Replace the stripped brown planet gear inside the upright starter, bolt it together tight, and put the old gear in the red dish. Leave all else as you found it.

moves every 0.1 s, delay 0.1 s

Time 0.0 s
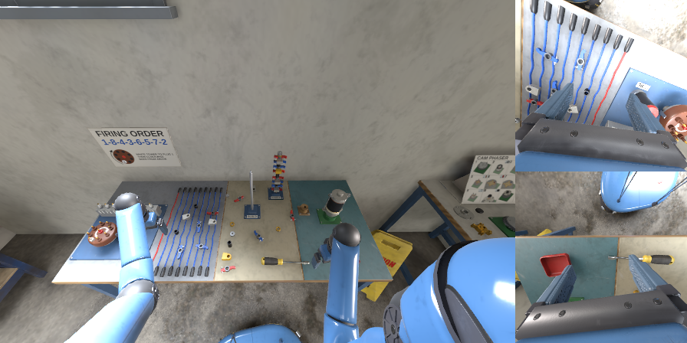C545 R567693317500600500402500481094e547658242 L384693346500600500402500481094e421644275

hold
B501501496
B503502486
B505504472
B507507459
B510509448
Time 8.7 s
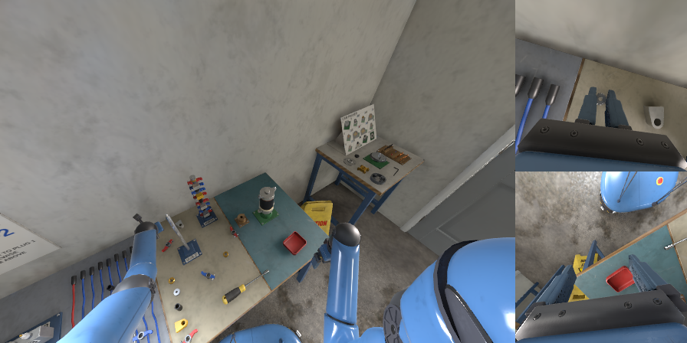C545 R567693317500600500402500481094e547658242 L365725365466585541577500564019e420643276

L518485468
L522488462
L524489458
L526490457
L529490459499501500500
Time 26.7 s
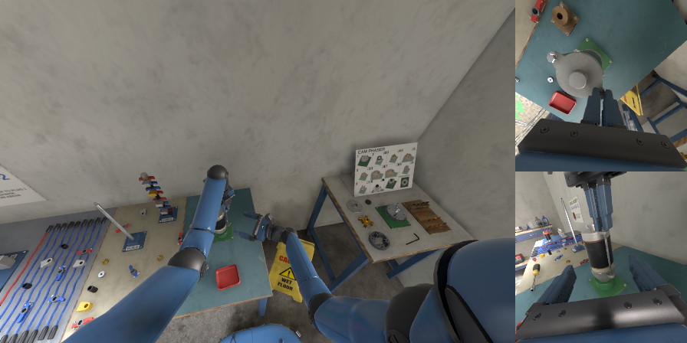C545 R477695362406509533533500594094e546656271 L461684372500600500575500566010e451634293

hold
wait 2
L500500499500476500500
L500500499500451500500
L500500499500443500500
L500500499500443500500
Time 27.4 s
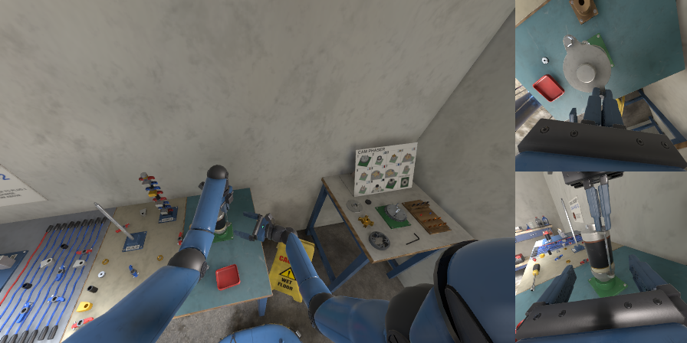C545 R477695362406509533533500594094e546656271 L461684372500600500536500593009e451634293

L500500499500443500500
L500500499500443500500
L500500499500443500500
L500500499500443500500
L500500499500443500500
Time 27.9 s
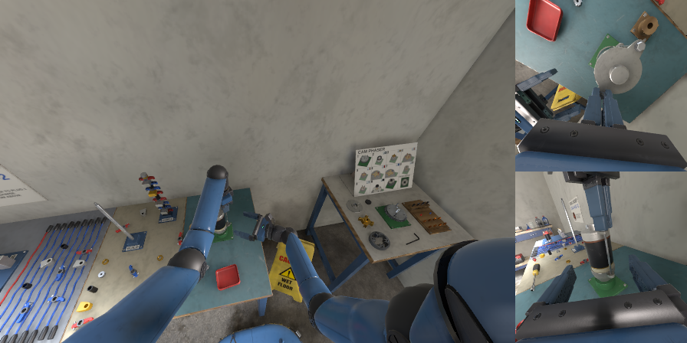C545 R477695362406509533533500594094e546656271 L461684372500600500434500575009e451634293

L500500499500443500500
L500500499500443500500
L500500499500443500500
L500500499500443500500
L500500499500443500500
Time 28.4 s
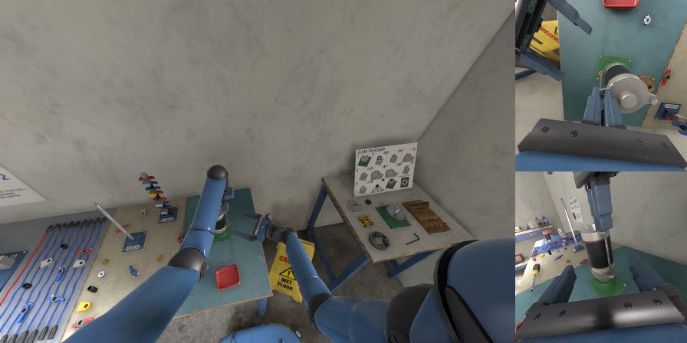C545 R477695362406509533533500594094e546656271 L461683372500600500403500476009e451634293

L500500499500443500500
L500500499500443500500
L500500499500443500500
L500500499500443500500
L500500499500443500500
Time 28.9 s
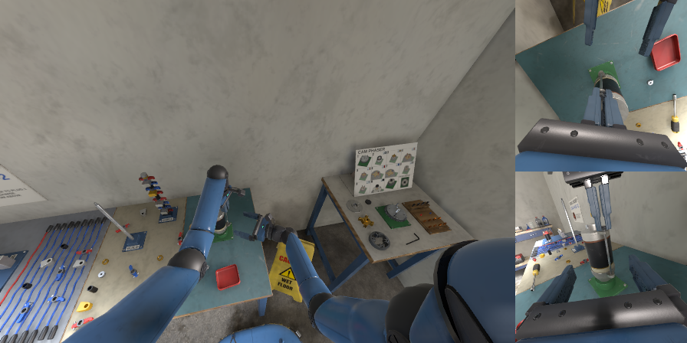C545 R477695362406509533533500594094e546656271 L461683372500600500466500406009e451634293

L500500499500443500500
L500500499500443500500
L500500499500442500500
L500500499500443500500
L500500499500447500512
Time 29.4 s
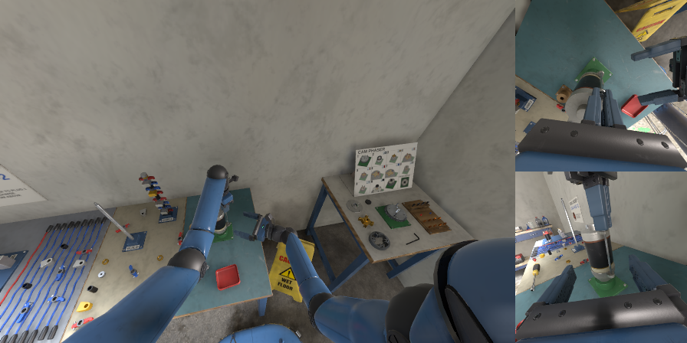C545 R477695362406509533533500594094e546656271 L461683372500600500568500426009e451634293

L500500499500467500500
L500500499500488500500
hold
hold
hold
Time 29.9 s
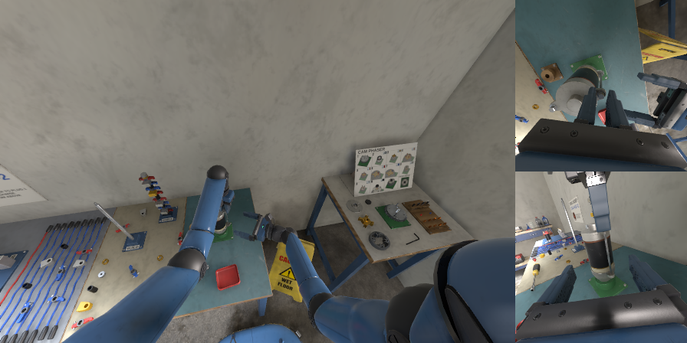C545 R477695362406509533533500594094e546656271 L461684371500600500595500469021e451635293

L500499501500505500500
L500499501500525500500
L500499500500545500500
L500500499500554500500
L500500499500557500500
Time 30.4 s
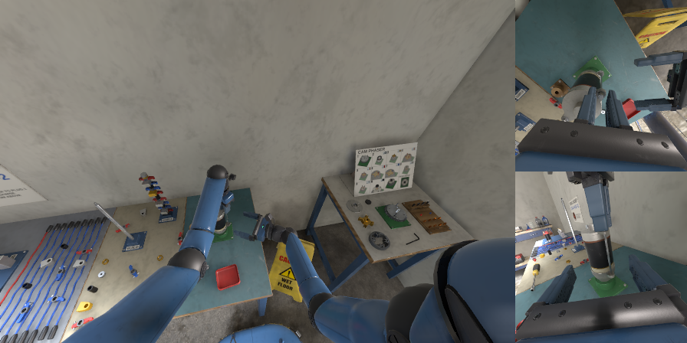C545 R477695362406509533533500594094e546656271 L461683372500600500571500430021e451634293

L500500500500557500500
L500499500500557500500
L500499500500557499500
L500500500500557499500
L500500500500557500500
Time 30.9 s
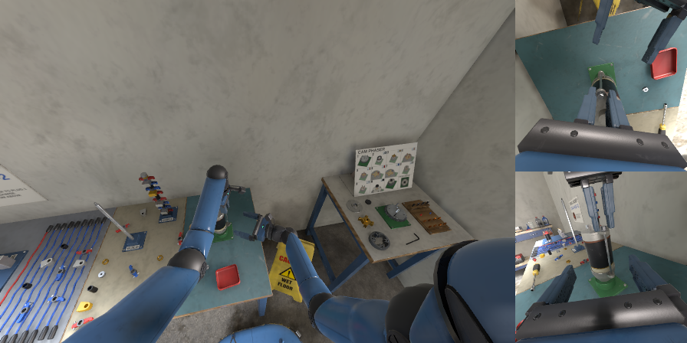C545 R477695362406509533533500594094e546656271 L461683372500600500471500404021e451634293

L500500500500557500500
L500500500500557500500
L500499499500557500500
L500499499500557500500
L500500500500556500500
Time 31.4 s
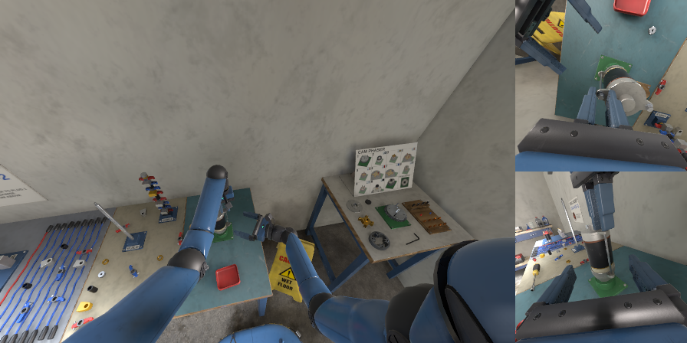C545 R477695362406509533533500594094e546656271 L461683372500600500402500482021e451634293

L500500500500556500500
L500499500500557500500
L500500500500557500500
L500500500500557500500
L500499500500557500500
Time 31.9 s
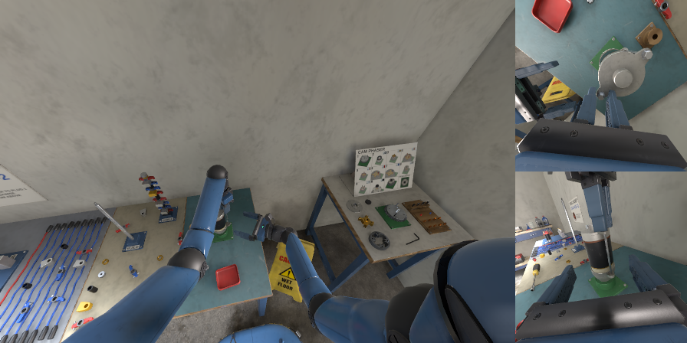C545 R477695362406509533533500594094e546656271 L461684372500600500438500578021e451634293

L500499500500557500500
L500500499500557500500
L500500499500556500500
L500500500500556500500
L500500500500553500479
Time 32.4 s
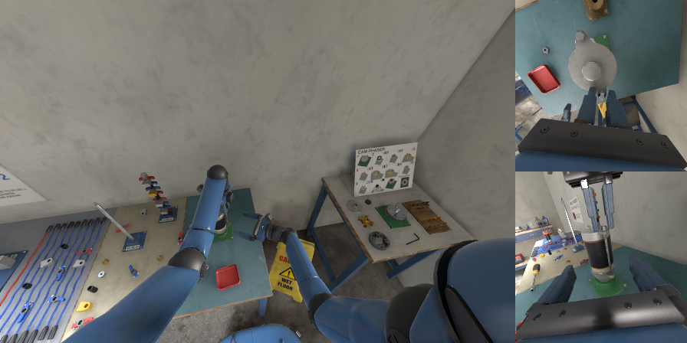C545 R477695362406509533533500594094e546656271 L461683372500600500540501592021e451634293

L500499500500535500500
L500499500500514500500
hold
L500500500500501499500
L500500499
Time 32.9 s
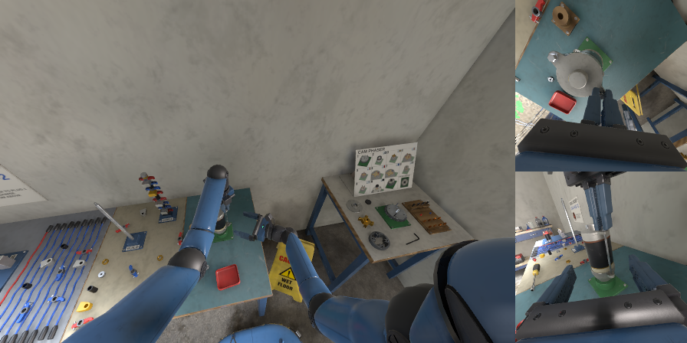C545 R477695362406509533533500594094e546656271 L461683372500600500574501567009e451634293

hold
hold
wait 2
L500500499500475500500
L500500499500451501500
L500500499500444501500
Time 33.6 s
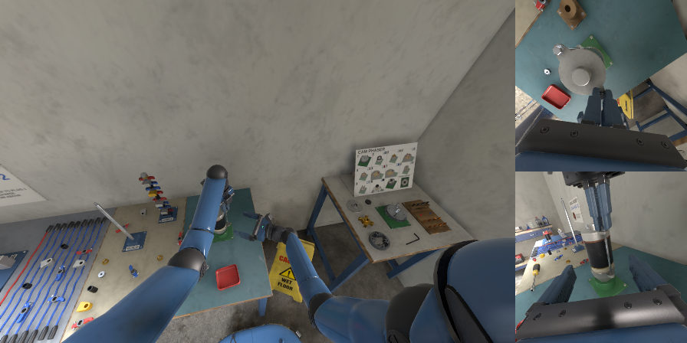C545 R477695362406509533533500594094e546656271 L461683372500600500555500584009e451634293

L500500499500443500500
L500500499500443500500
L500500499500443500500
L500500499500443500500
L500500499500443500500
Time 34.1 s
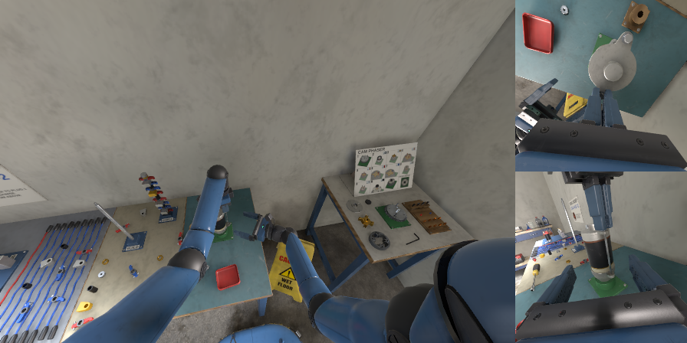C545 R477695362406509533533500594094e546656271 L461683372500600500452500588009e451634293

L500500499500443500500
L500500499500443500500
L500500499500443500500
L500500499500442500500
L500500499500442500500
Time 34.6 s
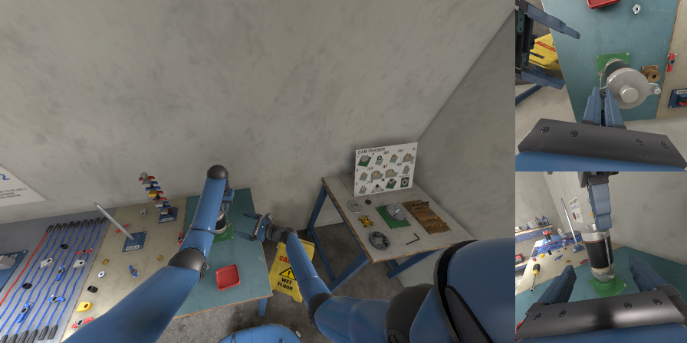C545 R477695362406509533533500594094e546656271 L461683372500600500400500498009e451634293

L500500499500443500500
L500500499500443500500
L500500499500443499500
L500500499500443500500
L500500499500443500500
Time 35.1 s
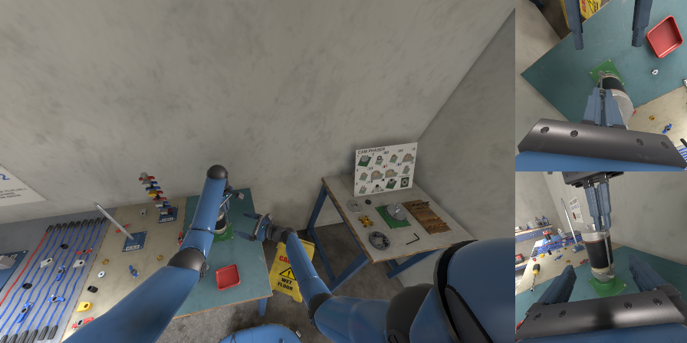C545 R477695362406509533533500594094e546656271 L461683372500600500446500416009e451634293

L500500499500443500500
L500500499500443500500
L500500499500443500500
L500500499500443500500
L500500499500443500500
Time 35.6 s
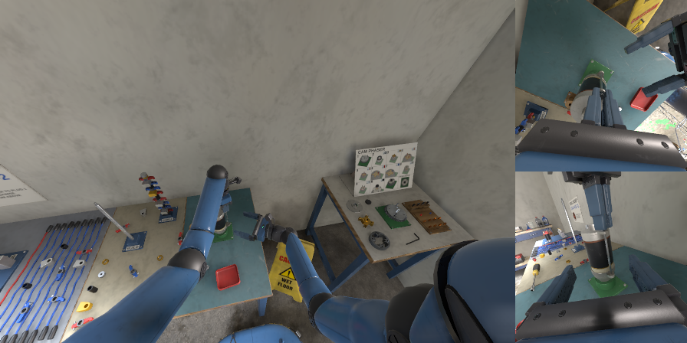C545 R477695362406509533533500594094e546656271 L461683372500600500559500419009e451634293

L500500499500447500512
L500500499500467500500
L500500499500488500500
hold
hold
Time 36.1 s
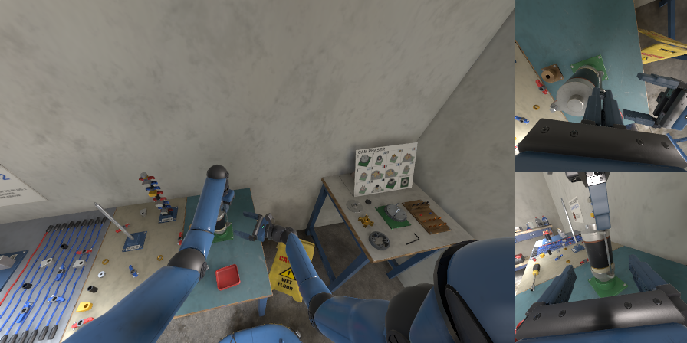C545 R477695362406509533533500594094e546656271 L461683372500600500595500469016e451634293

hold
L500499500500504500500
L500499500500524500500
L500500501500546500500
L500500500500555500500
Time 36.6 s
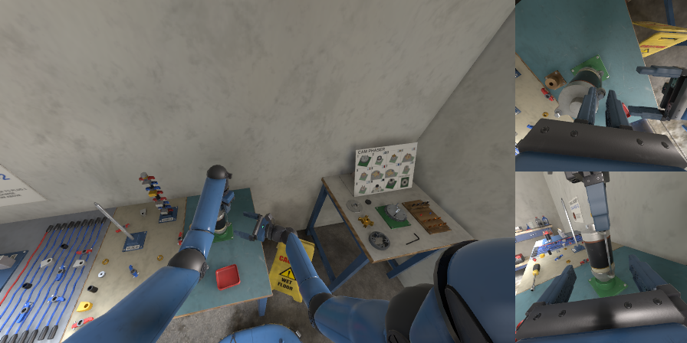C545 R477695362406509533533500594094e546656271 L461683372500600500584500446021e451635293

L500499500500557500500
L500499500500557500500
L500500500500557500500
L500500500500557500500
L500500499500557500500
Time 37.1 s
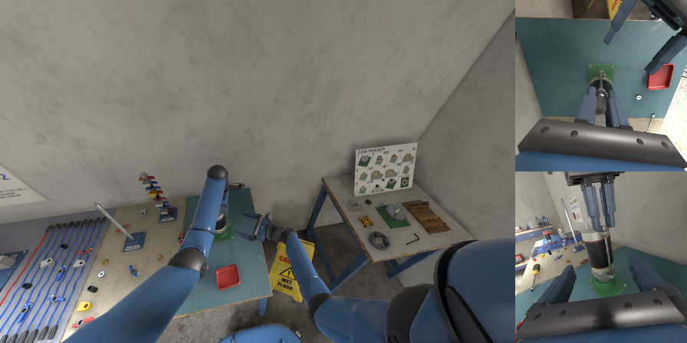C545 R477695362406509533533500594094e546656271 L461683372500600500492500400021e451634293

L500499499500557500500
L500500500500556500500
L500500500500556500500
L500500500500557500500
L500499500500557500500
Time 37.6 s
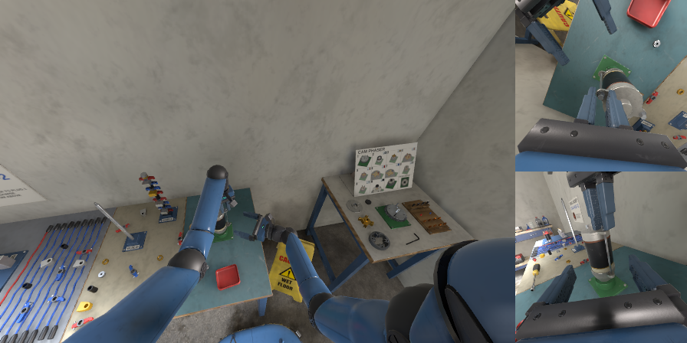C545 R477695362406509533533500594094e546656271 L461683372500600500408500460021e451635293

L500499500500557500500
L500500499500557500500
L500500499500557500500
L500500500500557500500
L500499500500557500500
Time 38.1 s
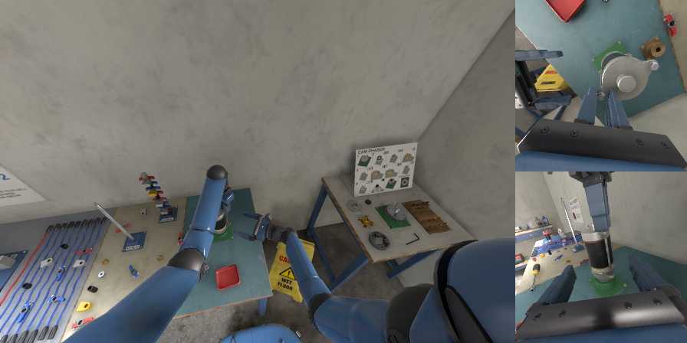C545 R477695362406509533533500594094e546656271 L461683372500600500422500563021e451635293

L500499500500556501500
L500500500500557500500
L500500500500557500500
L500499500500556500500
L500499500500557500500
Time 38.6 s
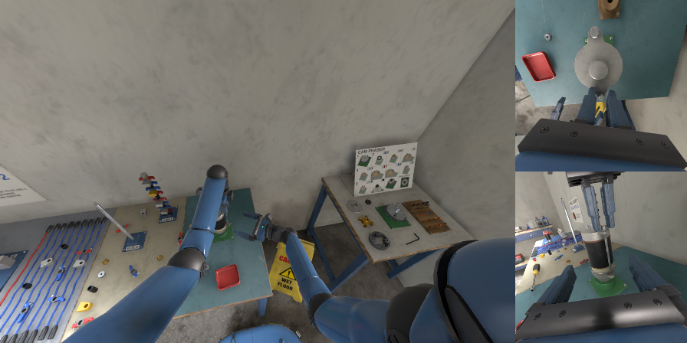C545 R477695362406509533533500594094e546656271 L461683372500600500519500598021e451634293

L500500500500553500479
L500500500501534500500
L500500499501514500500
L500500499500504500500
hold
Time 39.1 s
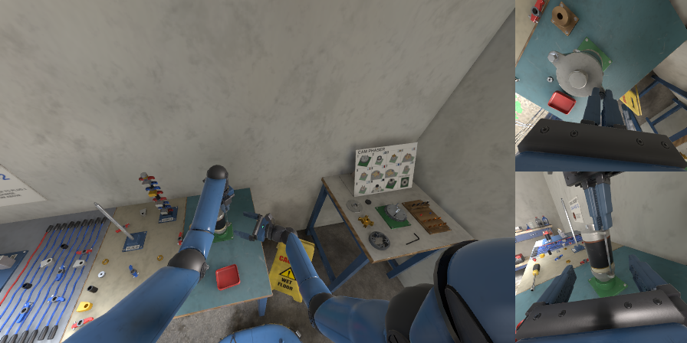C545 R477695362406509533533500594094e546656271 L461683372500600501574500567009e451635293

hold
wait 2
L500500499500476500500
L500500499500452500500
L500500499499444500500
L500500499499443500500
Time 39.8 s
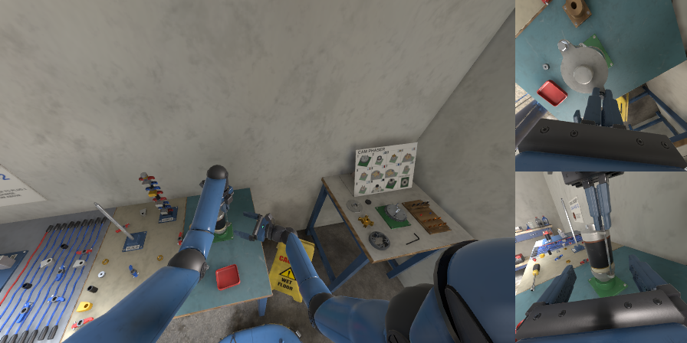C545 R477695362406509533533500594094e546656271 L461683372500600500546500589009e451635293

L500500499500443500500
L500500499500442500500
L500500499500442500500
L500500499500443500500
L500500499500443500500
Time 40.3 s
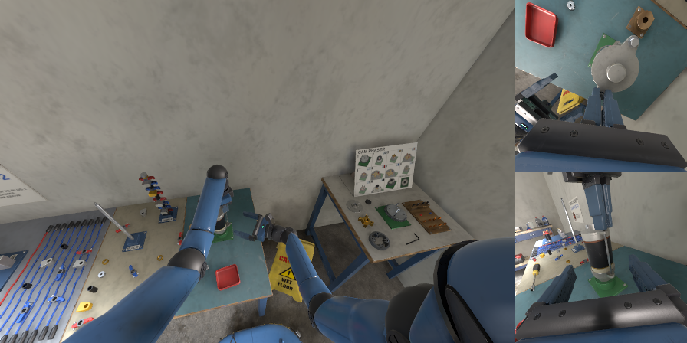C545 R477695362406509533533500594094e546656271 L461683372500600500443500582009e451634293

L500500499500443500500
L500500499500443500500
L500500499500443500500
L500500499500443500500
L500500499500443500500
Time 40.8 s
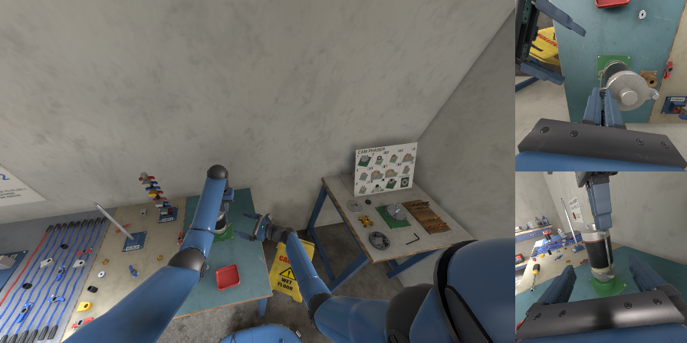C545 R477695362406509533533500594094e546656271 L461683372500600500401500487009e451634293

L500500499500443500500
L500500499500443500500
L500500499500442500500
L500500499500443500500
L500500499500443500500
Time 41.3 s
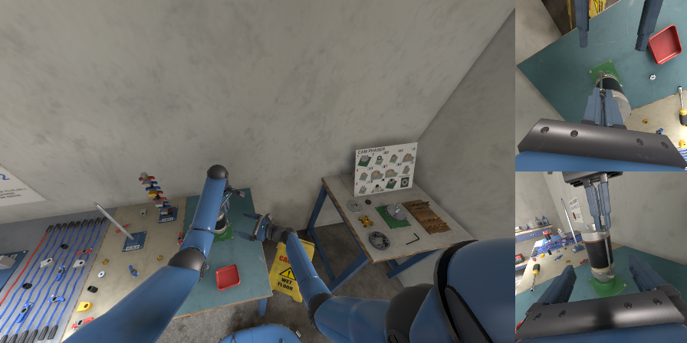C545 R477695362406509533533500594094e546656271 L461683372500600500466500406009e451634293

L500500499500443500500
L500500499500443500500
L500500499500443500500
L500500499500443500500
L500500499500446500512
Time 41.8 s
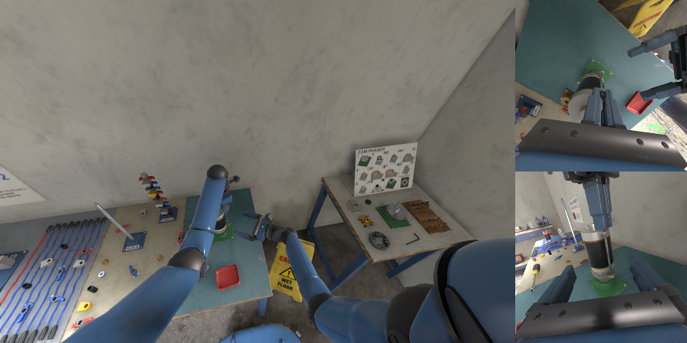C545 R477695362406509533533500594094e546656271 L461683372500600500567500426009e451634293

L500500499500467500500
L500500499500489500500
hold
L500499500500504500500
L500499500500524500500
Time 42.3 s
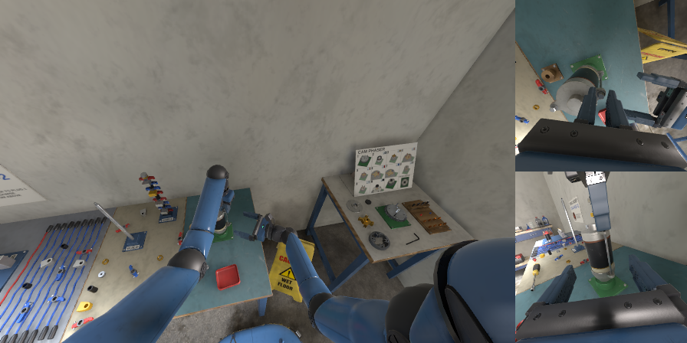C545 R477695362406509533533500594094e546656271 L461683372500600500595500469021e451635293

L500499500500546500500
L500499500500555500500
L500500500500556500500
L500500500500557500500
L500500500500557500500
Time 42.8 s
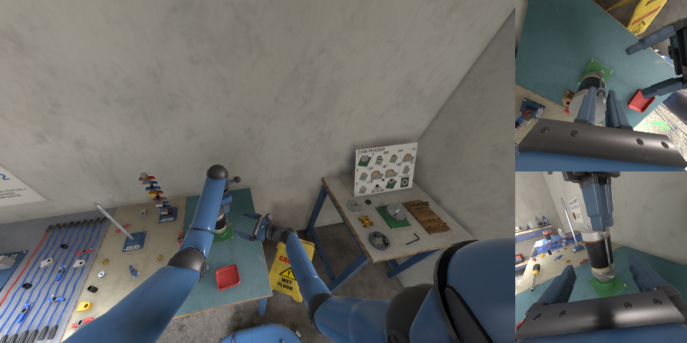C545 R477695362406509533533500594094e546656271 L461683371500600500545500411021e451634293

L500499500500557500500
L500499500500557500500
L500500500500557499500
L500500500500557499500
L500500500500556500500
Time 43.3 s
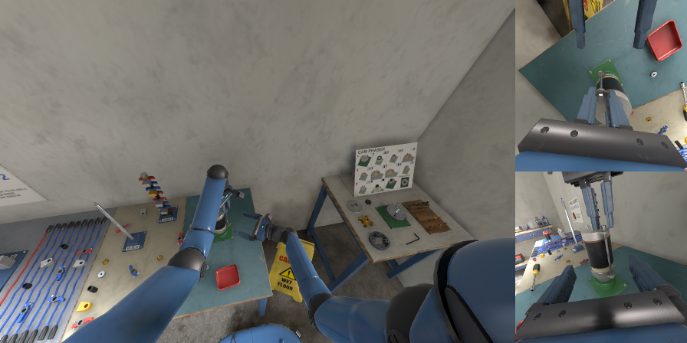C545 R477695362406509533533500594094e546656271 L461683372500600500441500419021e451634293

L500499500500556500500
L500499499500557500500
L500500499500557500500
L500500500500557500500
L500500500500557500500
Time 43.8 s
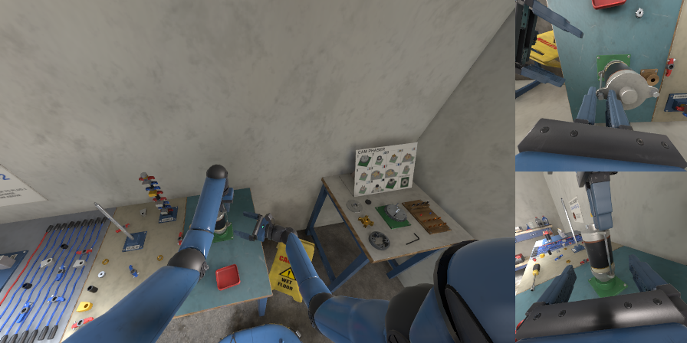C545 R477695362406509533533500594094e546656271 L461683371500600500401500514021e451634293

L500499500500557500500
L500500500500557500500
L500500500501557500500
L500499500501556500500
L500499499500556500500
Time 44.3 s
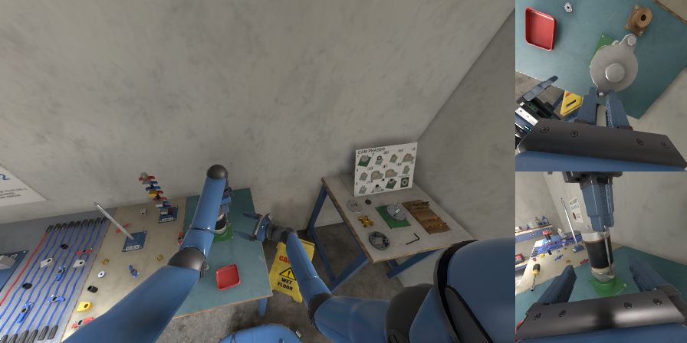C545 R477695362406509533533500594094e546656271 L461683372500600500466500594021e451634293

L500500499500557500500
L500500500500557500500
L500500500500553500479
L500500500500534500500
L500500500500514500500
